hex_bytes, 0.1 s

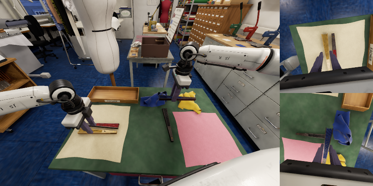R 194 389 377, 0 100 0, 4 0 100, 24. L -250 461 228, 1 100 1, 2 -1 100, 29. Base. Head -17 43. Camera 1298, 0 68 73, 100 0 0

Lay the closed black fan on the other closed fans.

8C87AC810800800800EC186D7EA7DB7FC801777C08800800800800800
